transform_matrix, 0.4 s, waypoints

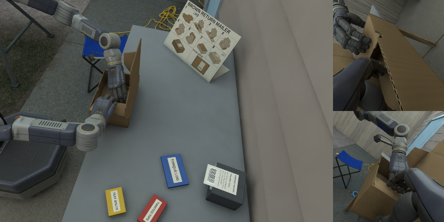R 590 -96 875, 1 48 -88, 0 88 48, 66, tips 15 6 124, 21 87 125, 4 87 125, -12 87 122, -28 90 109. L 633 39 834, 46 -3 -89, -1 100 -4, 89, tips 8 6 124, 16 -99 125, 4 -98 125, -12 -98 122, -28 -99 105. Base. Camera 793 -675 1663, 4 63 -77, 98 12 15
right matrix: -1.000 0.001 0.007 0.590 0.004 0.879 0.476 -0.096 -0.006 0.476 -0.879 0.875; gripper: 0.066; thumb: 0.015 0.006 0.124; index: 0.021 0.087 0.125; middle: 0.004 0.087 0.125; ring: -0.012 0.087 0.122; little: -0.028 0.090 0.109
left matrix: -0.890 -0.007 0.456 0.633 -0.024 0.999 -0.030 0.039 -0.455 -0.038 -0.889 0.834; gripper: 0.089; thumb: 0.008 0.006 0.124; index: 0.016 -0.099 0.125; middle: 0.004 -0.098 0.125; ring: -0.012 -0.098 0.122; little: -0.028 -0.099 0.105
base: 0.000 0.000 0.000

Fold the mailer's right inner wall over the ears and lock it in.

right matrix: -1.000 -0.003 0.003 0.591 -0.001 0.912 0.410 -0.095 -0.004 0.410 -0.912 0.869; gripper: 0.058; thumb: 0.015 0.015 0.124; ring: -0.012 0.079 0.122; little: -0.027 0.082 0.109
left matrix: -0.899 -0.003 0.438 0.632 -0.013 1.000 -0.019 0.040 -0.438 -0.022 -0.899 0.820; gripper: 0.087; thumb: 0.015 0.004 0.125; index: 0.021 -0.097 0.126
